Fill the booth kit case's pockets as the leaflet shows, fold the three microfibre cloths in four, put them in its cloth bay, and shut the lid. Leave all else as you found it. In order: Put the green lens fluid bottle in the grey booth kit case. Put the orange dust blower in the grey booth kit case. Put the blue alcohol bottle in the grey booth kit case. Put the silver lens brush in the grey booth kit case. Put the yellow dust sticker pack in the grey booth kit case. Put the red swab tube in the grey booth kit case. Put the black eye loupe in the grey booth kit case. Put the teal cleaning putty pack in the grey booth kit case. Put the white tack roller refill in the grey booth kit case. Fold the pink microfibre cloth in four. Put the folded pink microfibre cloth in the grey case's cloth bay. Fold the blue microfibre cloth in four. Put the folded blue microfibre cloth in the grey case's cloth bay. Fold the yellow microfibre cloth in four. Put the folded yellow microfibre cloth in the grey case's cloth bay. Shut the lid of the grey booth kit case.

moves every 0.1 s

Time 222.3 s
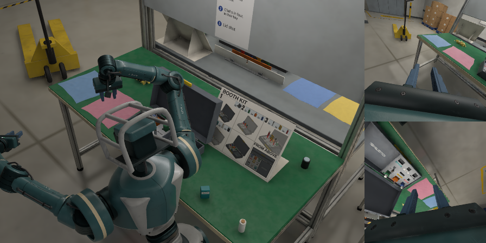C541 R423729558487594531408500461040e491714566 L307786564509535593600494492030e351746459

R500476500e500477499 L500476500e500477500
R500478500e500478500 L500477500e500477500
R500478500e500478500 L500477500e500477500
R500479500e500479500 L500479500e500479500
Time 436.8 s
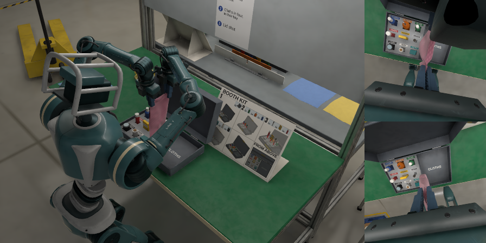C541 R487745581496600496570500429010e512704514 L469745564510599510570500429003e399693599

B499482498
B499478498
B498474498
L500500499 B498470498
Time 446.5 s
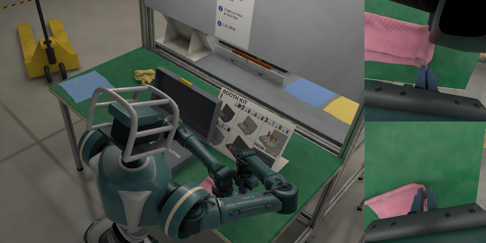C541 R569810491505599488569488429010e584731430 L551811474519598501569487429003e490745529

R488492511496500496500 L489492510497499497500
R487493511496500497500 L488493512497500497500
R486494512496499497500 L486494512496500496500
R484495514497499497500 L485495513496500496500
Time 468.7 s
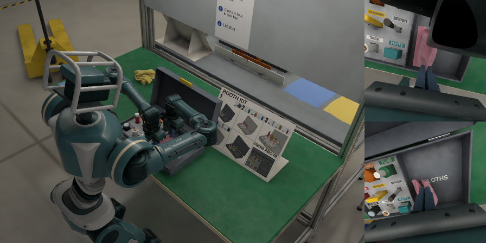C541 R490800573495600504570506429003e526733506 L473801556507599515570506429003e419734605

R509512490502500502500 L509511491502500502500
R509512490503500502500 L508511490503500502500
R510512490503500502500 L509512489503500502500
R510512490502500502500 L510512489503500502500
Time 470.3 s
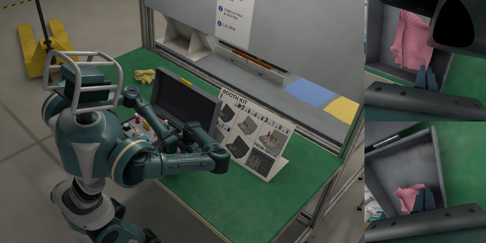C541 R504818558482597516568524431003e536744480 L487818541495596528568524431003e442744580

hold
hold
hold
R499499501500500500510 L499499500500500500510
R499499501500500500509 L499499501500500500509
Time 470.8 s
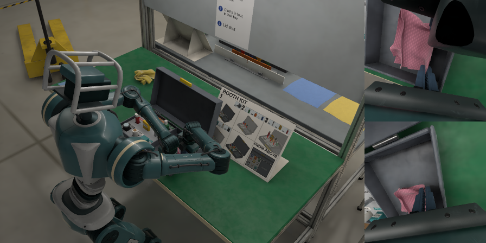C541 R505818558482597517568524431009e536744480 L487819541495596528568524431008e442744580

R498499501 L499499502
R498499501500500500506 L499499502500500500506
R498499502 L499499502
L499498501
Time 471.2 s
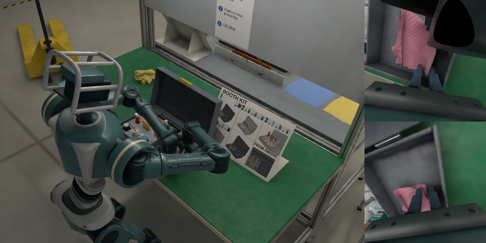C541 R504817559482597517568524431018e536744481 L486818541495596528568524431018e442744581

R502496499499500499500 L501496499499500500500
R504492496 L503493496499500499500
R505490495499500498500 L505491495498500498500
R504490495498500498500 L505489495498500498500
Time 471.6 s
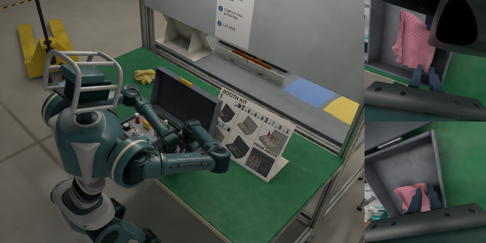C541 R505815558484597516568522430018e536742480 L487816540496596526568522430018e442743581

R502487497496499497503 L503487498497500497503
R500484499495499496504e499484511 L500484499496500496504
R499482501495500495500e498485513 L499483500495500495500
R499482502495500495506e498488511 L498482502495500495506
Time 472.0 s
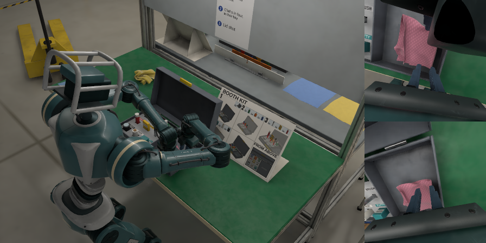C541 R506809557489599510569514430022e536737483 L488809539501598521569514429022e440740585

R495480505496500496500e496488516 L496480505495500496500
R492478509496500496506 L492478509496500497506
R490476511496500496500 L490476511497500497500
R490476511496500497506 L490476511497500497506
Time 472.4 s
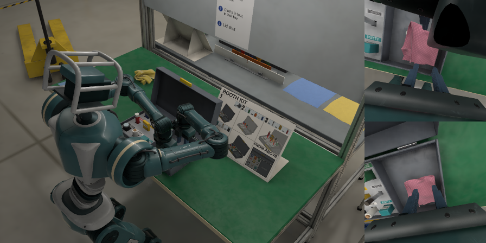C541 R503799560495600504570506429034e534732490 L485800543507599515570506429034e434735592

R490477511496500497500 L490476510496500497500
R490478510497500497500 L491478510497500497500
R494486506 L494486507498500498500
R498495502
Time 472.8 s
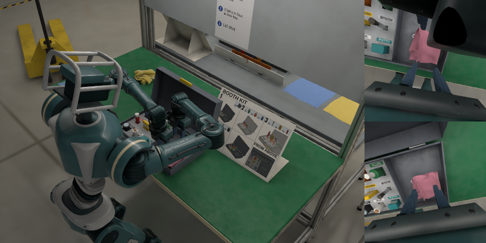C541 R499791564499600500570500429040e531727496 L482792546511599511570500429040e427731599

hold
hold
R500511500499500500494 L501512500499500501494
R501523500 L502523500
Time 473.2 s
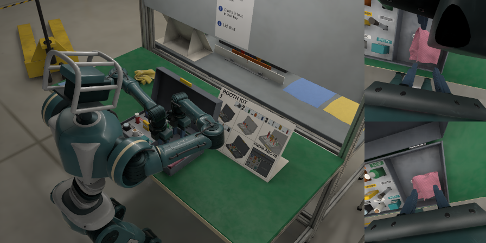C541 R499792564499600499570500429036e531728497 L482793547511599511570500429039e427732599

R502529500500500500494 L502529501498500502500
R502528500 L502528501498500502494
R501528499500500501494 L502527500
R501528500 L502527500499500501494
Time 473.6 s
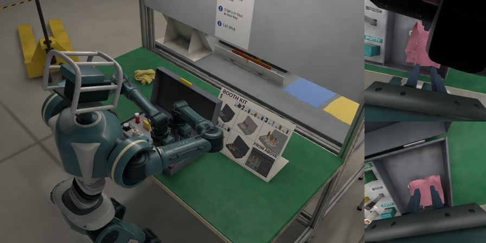C541 R500804564499600499570500429024e531734498 L482805547509599508570500429028e428739598

R500525501500500500494 L500525502
R498522502 L498522503499500501494
R497520503500500500494 L497521503
R497519504 L496519504500500500494
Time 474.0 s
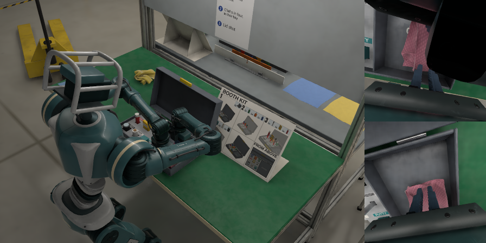C541 R499814565499600499570500429012e529739499 L482815548507600507570500429016e427744598

R494513507500500500497 L494513507
R491507509 L491506510
R489502511 L490503511
R490502511 L490502511500500500497
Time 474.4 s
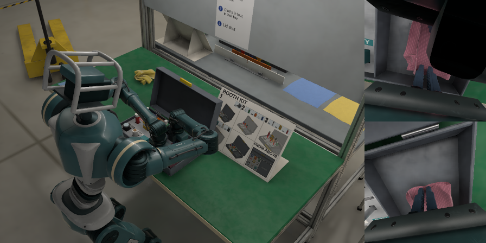C541 R496818568499600498570500429007e527742503 L479818551507599507570500429010e424746600

R490502511 L490502510
R491502510 L491502509500500500505
R491501509 L492502509
R492502508 L493501508
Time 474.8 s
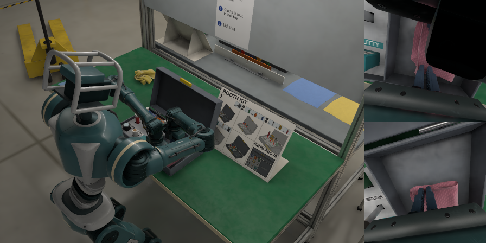C541 R493819572499600498570500429007e523743508 L475819555508599507570500429008e420746603

R495502505 L495502506
R499503502 L498503502
R501503500 L499504500
R500504500 L500503500
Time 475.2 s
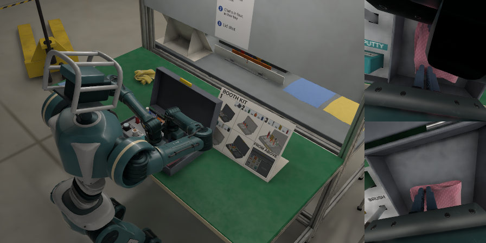C541 R491820574499600499570500429007e522743509 L474820557508599507570500429008e418746604

R500504500 L500503501
R500503500 L500503501
R500503500 L500503500
hold
hold
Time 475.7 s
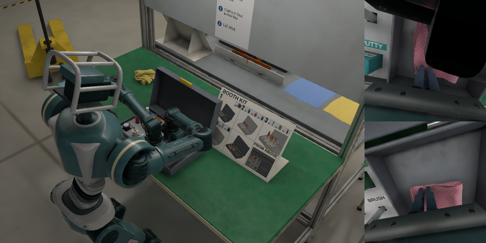C541 R491820574499600499570500429007e522744509 L474821557508599507570500429008e418746604

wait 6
R501500499 L499500500
R501496499500500500504 L499497499500500500504
R500490500 L498491498
R500484500500500500504 L497484497500500500503
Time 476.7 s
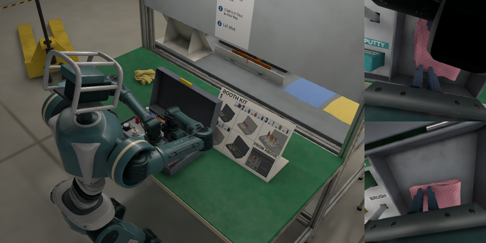C541 R491818574499600499570500429015e522743509 L473818556508599507570500429015e418745605

R501478499e503485499 L497478496
R502475498500500500515 L498475495500500500515
R503471497 L501471494
R504469496500500500521 L502468494500500500521
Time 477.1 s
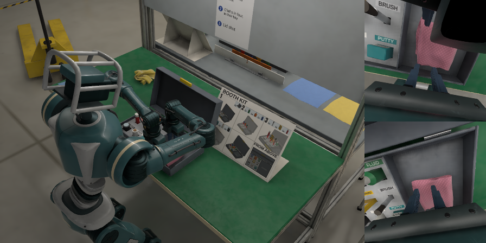C541 R492807573499600499570500429034e524737508 L473807554508599507570499429035e418740605

R505466495 L504466494
R505466494499500500521 L505466494500500501521
R505468495 L505468494
R504472496 L505472495500500500500
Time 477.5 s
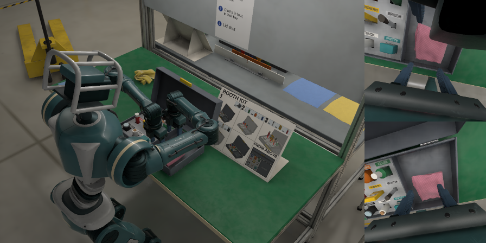C541 R494793571499600499570500429060e527730505 L474793551507599507570500429060e420732604

R503480497 L503481497
R502488498 L502489499
R501495499 L501495499
hold
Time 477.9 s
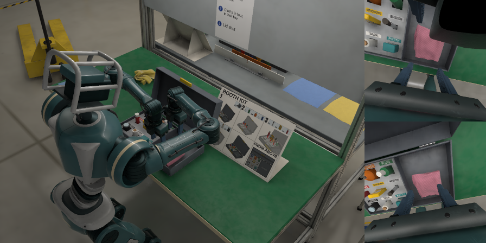C541 R495788570499600499570500429060e527727503 L475789551508599507570500429060e421729604

L500500500
hold
L500500501
R501500499 L498499503500499500500
R502499498500499500500 L495499505500498500500
R505497495501497500500 L491497510499496501500
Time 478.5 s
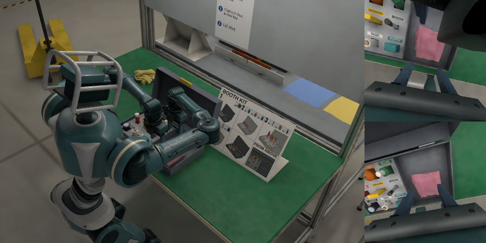C541 R495788569499600498570500429060e528727503 L474789552508599507571500430060e420729604

R507496493501496500500 L487496515499495501500
R509495491501496500500 L483494519499493501500
R510494490500496499500 L480494521499492501500
R511494489500495499500 L480493522499492501500
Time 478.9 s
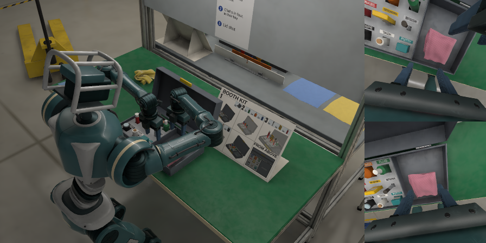C541 R498786566499600499574500433060e530726498 L468787559506600506577500437060e411728609

R511494489500494500500 L480493522498492501500
R510495489500494500500 L481494522498491501500
R509495490501492500500 L484495521499490502500
R508497490501489499500 L488496519499488501500
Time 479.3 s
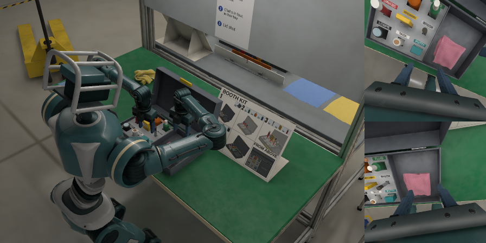C541 R503784561500600500581500441060e533725493 L460784568503600505585500447060e400728614

R507498490500487500500 L492497518499485501500
R505499491500484500500 L494499517499483501500
R504500492500483500500 L497500516499483501500
R504500491500482500500 L498500515499483500500
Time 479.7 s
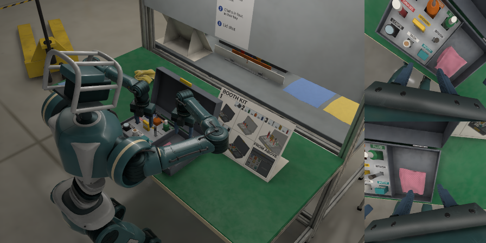C541 R505783558500600500590500457060e534725488 L457783575502600504594500465060e394728616

R504500491500482500500 L498500515499482500500
R504500491500482500500e502497492 L497500515499482500500
R504500492500482500500 L497500515499482500500
R504500492500482500500 L498500515499482500500
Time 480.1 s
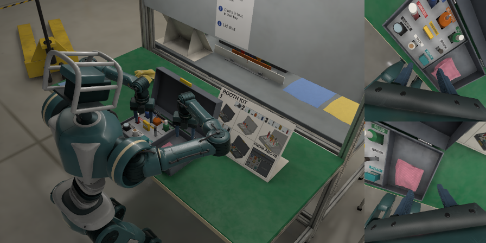C541 R507783554500600500599500485060e535724485 L456783582501600502600499493060e389729616

R504500492500483500500 L498500515499482500500
R503501492500483500500 L499501514499483500500
R502501493500482500500 L500501512499483500500
R499501495500482500500 L501501509499483500500
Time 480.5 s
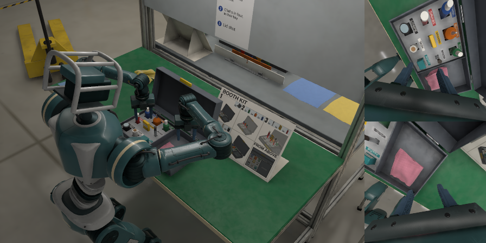C541 R508784551500600500599500511060e536725481 L456783588500600500598500519060e386729617

R498501497500483500503 L503502507500484500503
R496502499501483500500 L504502505500485500500
R495502499501483500500 L505503503500485500500e505497499
R495502500500483500500 L506502502500485500500
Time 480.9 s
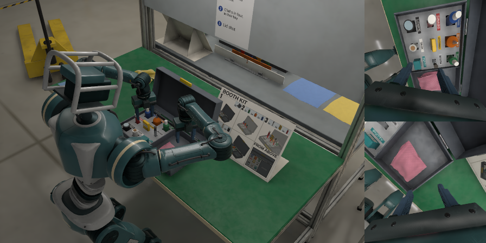C541 R507784550500600500595500533063e537726481 L457784590500600500592500538063e386729617

R495502500500483500500 L506502503500486500500
R495503500500483500500 L506503503500486500500
R494503500500483500503 L505503502500486500503
R495502500500485500500 L505502502501487500500
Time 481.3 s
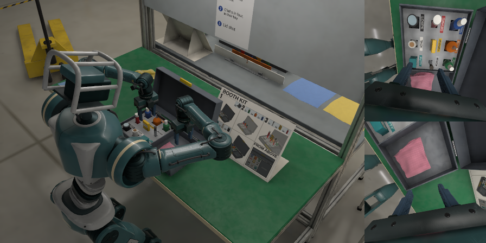C541 R505785550500600500583500555063e536727482 L459785591500600500582500557063e388729617

R496501500500487500500 L504501502501488500500
R497501500500491500500 L503501502500492500500
R498501500500494500500 L502501501500495500500
hold
